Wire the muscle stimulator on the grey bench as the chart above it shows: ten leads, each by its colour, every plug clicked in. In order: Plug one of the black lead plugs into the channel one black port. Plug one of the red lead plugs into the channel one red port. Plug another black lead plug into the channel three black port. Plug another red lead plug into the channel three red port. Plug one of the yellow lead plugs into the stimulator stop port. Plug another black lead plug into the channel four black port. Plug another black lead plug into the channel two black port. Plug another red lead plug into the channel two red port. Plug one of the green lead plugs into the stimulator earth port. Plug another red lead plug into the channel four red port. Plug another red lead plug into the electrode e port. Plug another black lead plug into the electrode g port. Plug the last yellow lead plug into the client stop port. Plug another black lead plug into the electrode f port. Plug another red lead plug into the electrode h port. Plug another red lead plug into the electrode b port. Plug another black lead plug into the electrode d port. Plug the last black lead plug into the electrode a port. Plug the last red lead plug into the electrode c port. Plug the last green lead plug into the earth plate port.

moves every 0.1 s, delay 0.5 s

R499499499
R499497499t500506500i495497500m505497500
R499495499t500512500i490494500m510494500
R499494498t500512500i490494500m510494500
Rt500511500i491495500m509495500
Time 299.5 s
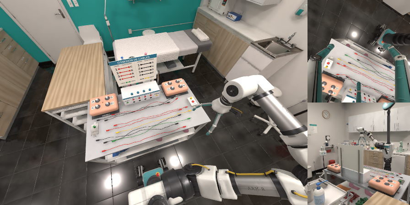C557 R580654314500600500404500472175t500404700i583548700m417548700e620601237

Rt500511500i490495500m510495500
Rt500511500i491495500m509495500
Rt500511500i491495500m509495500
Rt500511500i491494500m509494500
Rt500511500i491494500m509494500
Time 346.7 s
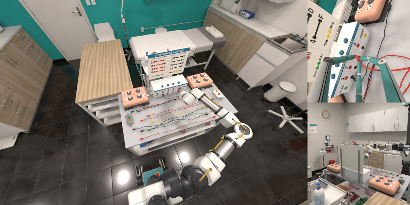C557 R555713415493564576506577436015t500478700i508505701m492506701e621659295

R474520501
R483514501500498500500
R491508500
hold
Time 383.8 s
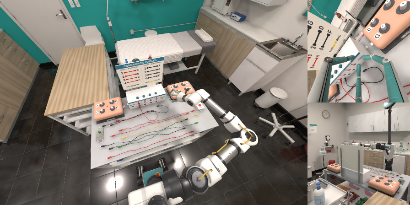C557 R535701396456565562538576447026t500481699i517510699m483509699e628661286

R490521502501474501500
R489521502501474501500
R489521502501474501500
R489522502501474500500
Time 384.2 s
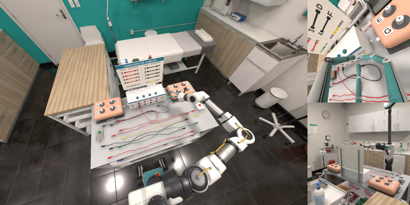C557 R531709396440565547551576460026t500481699i517510699m483509699e626664289

R490523502501475500500e471515531
R491522502501475500500
R491523502501475500500
R491523503500475500500
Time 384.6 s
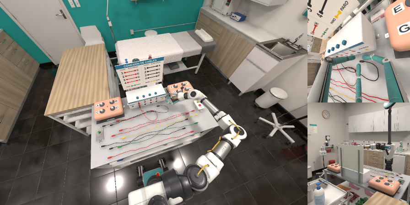C557 R527716396428564527560577476026t500481699i517510699m483509699e620670296

R491526502500478499500
R492526501500481499500
R493522500500486499500
R495516499501490500500
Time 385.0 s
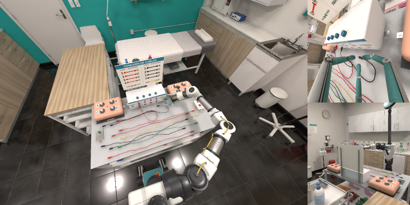C557 R524724396423564506564577495026t500481699i517510699m483509699e610674306

R497509499
R498504498
hold
hold
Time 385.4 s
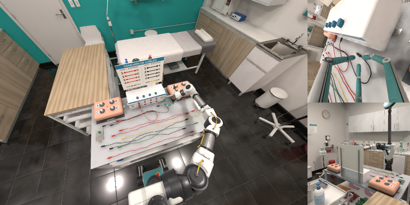C557 R522733395424564488563577509026t500481699i517510699m483509699e597679315

hold
Rt500497500i496498500m503498500
hold
Ri496498500m503498500
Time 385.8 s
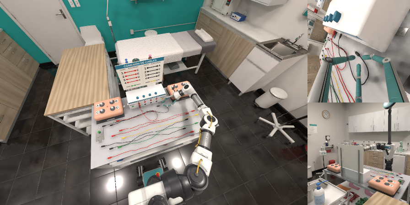C557 R521736395425564485563577513026t500481699i517510699m483509699e594680317

Ri498498500m503498500
hold
Ri499499500
hold
hold
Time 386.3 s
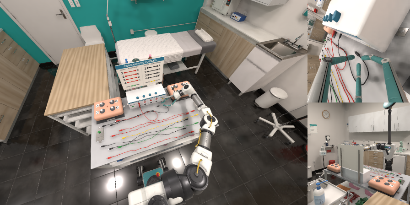C557 R521736395425564485563577513023t500478699i513508699m486507699e594680317

hold
R495500498
R490503496
R482506495
R476509494
R476510493
R479511494
R486511495
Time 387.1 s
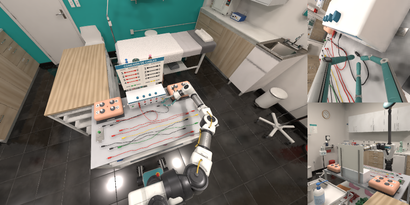C557 R521736395425564485563577513020t500478699i511506699m488506699e594681317

R492510497
R496508498
R498505498500500499500
R499503498
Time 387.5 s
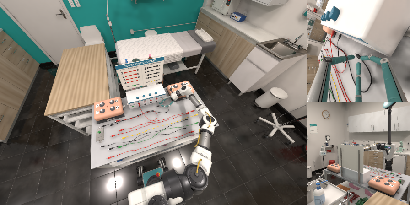C557 R514739394425564485563577513020t500478699i511506699m488506699e593683317

R499501498
Ri500501500m501501501
Ri500503500m501502501
Ri500504501m501503501
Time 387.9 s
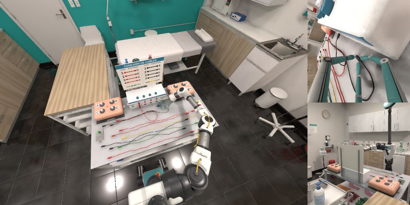C557 R511743393425564485563577513020t500478699i511506699m488506699e592684317

Ri500505501m501505501
Ri499505501m500506501
R499499499i499505501m499506501
hold
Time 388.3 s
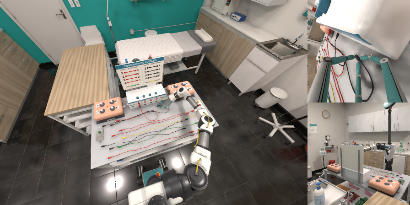C557 R511743393425565485563576513019t500478699i511506699m489505699e592684318

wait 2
R500500498i498497500m503498500
Ri498496501m502497501
Ri499496501
Ri498497500m503498500
Ri495497499m505499499
Ri495499499m507499499
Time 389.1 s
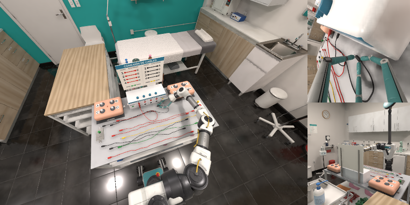C557 R511743393425564485563576513020t500478699i511507700m489507700e591684318

Ri492500498m508500498
Ri491501497m509500497
Rm508500497
Ri490501497m509500497
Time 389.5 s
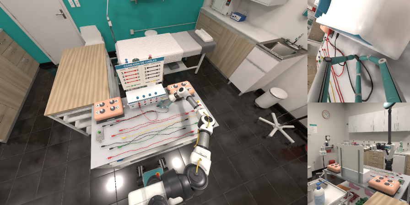C557 R511743393425565485563576513015t500478699i509503700m491503700e592684318

hold
hold
R499497498
R499494498
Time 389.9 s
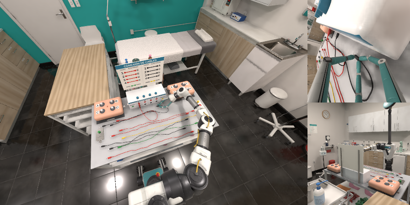C557 R511743393425565485563576513014t500478699i508503700m493504700e592684318

R500487494500503500500
R500479490500506500500
R501473484500512500500
R500469480500516500500
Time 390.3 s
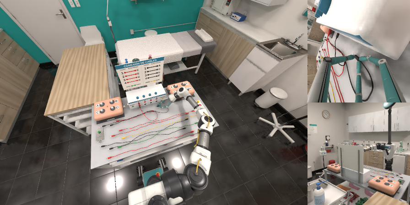C557 R511743393425565485563576513014t500478699i508504700m493505700e592684318

R500473481500517501500
R499479485500514501500
R499487490500509501500
hold
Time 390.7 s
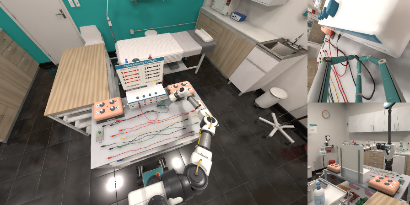C557 R511738391425565490564576509014t500478699i508504700m492505700e598682314

hold
hold
R499499499
hold
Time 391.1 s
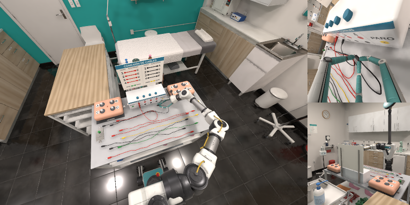C557 R511731387424564503564576498014t500478699i508504700m492505700e609678306

hold
R499496497500502500500
R498493494500505500500e508494494
R497487490500511500500
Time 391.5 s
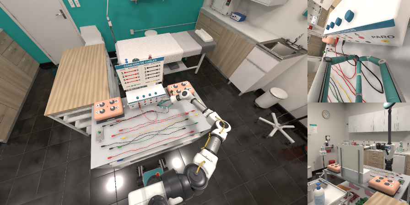C557 R511731387423564504564577497014t500478699i508504700m492505700e610678305

R496481487500516500500
R494476484500520500500
R492474482500522500500
R488474482500523500500
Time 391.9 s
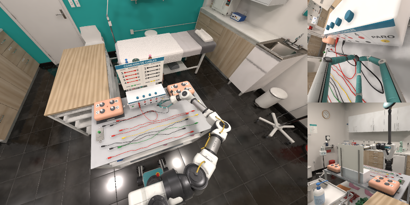C557 R511730386424564505564577496014t500478699i508504700m492505700e611677305

R485475482500524500500
R481478484500524500500
R478482485499524500500
R475490489499524501500
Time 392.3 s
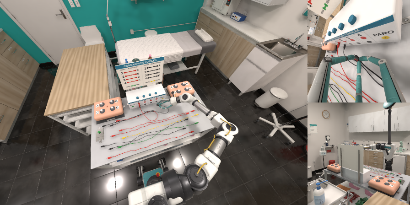C557 R510724383426565520562576483014t500478699i508504700m492505700e618671298

R474499493499524500500
R475508498500525500500
R477514501500525500500e476496527
R480519504501525500500e472500529
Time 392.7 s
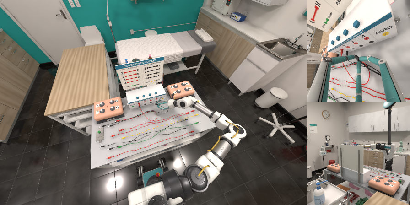C557 R505717380435565539556576467014t500478699i508504700m492505700e621666295

R483521505501525500500
R486524506501525500500
R487525506501524500500
R489527506501521500500
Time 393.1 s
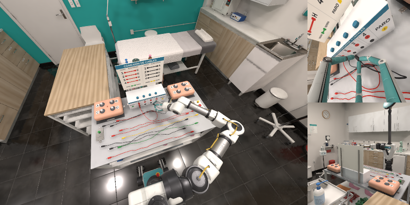C557 R498719379447565555545576453014t500478699i508504700m492506700e616663302

R490526506500517500500
R493522505500512500500
R495516504500508500500
R497510501
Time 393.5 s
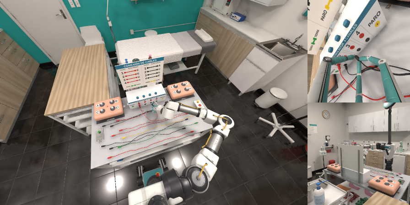C557 R494728382464565567530576443014t500478699i508504700m492506700e606666312

hold
R499501499
hold
hold
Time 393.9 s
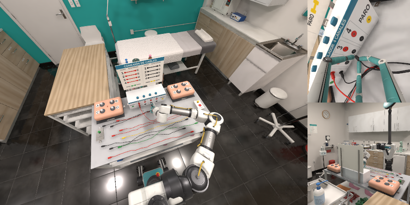C557 R493736385475565572521576439014t500478699i508504700m492506700e597671317

hold
hold
hold
R500498499503502500500
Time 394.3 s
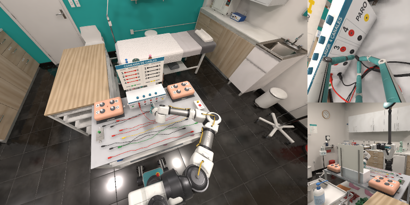C557 R493737385476565572520576438014t500478699i508504700m492506700e596672318

R500498499505504501500e498502501
R498498501506505502500
R497497503506504502500
R497498505504503501500
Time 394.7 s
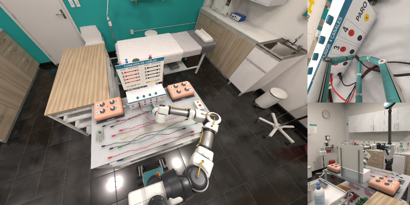C557 R493737385476565572520576438014t500478699i508504700m492506700e596672318

R497499506
R497501505
R497502504
R497502503
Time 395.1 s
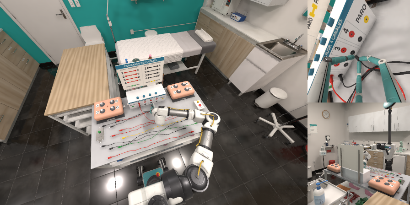C557 R493736386478560577516580442014t500478699i508504700m492506700e595673319

R497502502
R497501503
R497499503
R498498504
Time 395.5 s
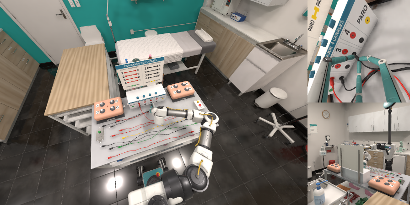C557 R492737388479559578515581443014t500478699i508504700m492506700e593674319

R498497504
hold
hold
hold
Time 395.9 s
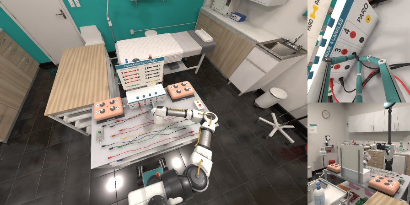C557 R491738389479559578515581443015t500478699i508504700m492506701e592675320

hold
hold
hold
R499497503
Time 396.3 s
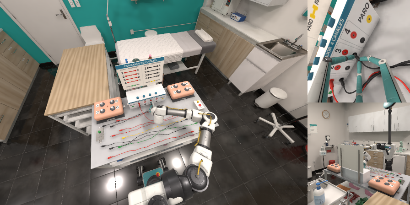C557 R491737390479559578515581443016t500478699i508506700m492507701e592675320

R499496504
R498495506
R498495507
R497495508
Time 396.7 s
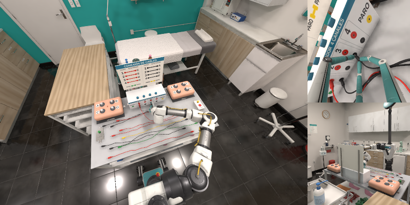C557 R491737390479559578515581443016t500478699i508506700m492507701e592675320

R497494509
R496495511
R496495512i494496498m505495498
R496495513i494494498
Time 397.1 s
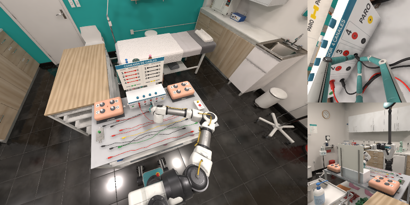C557 R490737392479559578515581443017t500478699i508507700m493508701e592674321

R496495512m505493498
hold
Ri494492498m504491498
hold
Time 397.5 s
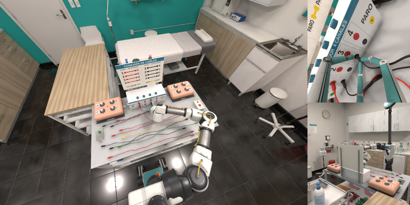C557 R490736394479560578515580442020t500478699i508510701m493511701e591674322

hold
hold
hold
hold
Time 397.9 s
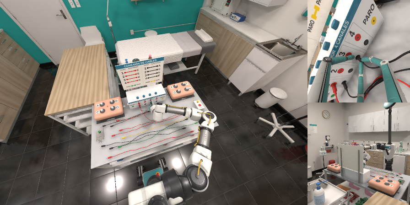C557 R489736395480560577515580442023t500478699i509512701m493514700e590674322

R498497506i497495499m502495499
R498498505i500500501m500500501
R499499502t500499500i501500500m499500500
R500501497t500498500i502499500m498499500e502499499
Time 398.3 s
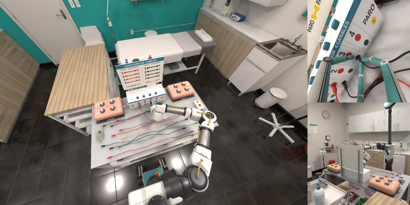C557 R489736395480560577515580442023t500478699i509512700m493514700e590674322

R502501493
R503499489t500501500
R505493485500501500500t500503500i500501500m499500500
R506487481499502500500t500504500i504500500m495499500
R509478480497505500500t500503500i506499499m493498499
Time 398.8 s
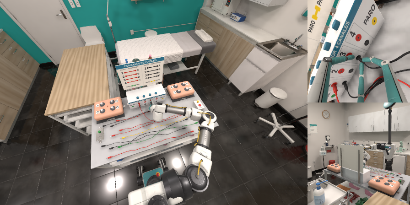C557 R490735395479559578515580442027t500477699i509515701m492516700e590674322

R513470480495509499500i505497499m494497499
R518466481492514499500
R523465482489517499500i501498500m499498500e498479503
R528469484488520499500
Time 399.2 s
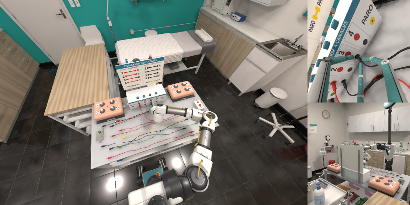C557 R491735391480559578515581443025t500478699i511513700m490514700e593673320

R533472487487521500500
R537477489488522500500m500499500
R540481491489523501500
R543485492490524501500
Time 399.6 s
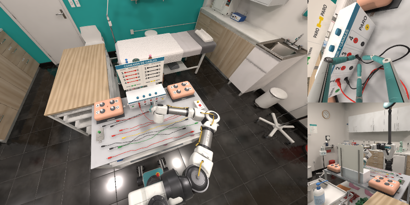C557 R497726385488564576508577437027t500480699i516511699m484511699e593668320

R545489492491524502500
R547491493493524502500
R548495494495524501500
R549497495497525501500e516497489
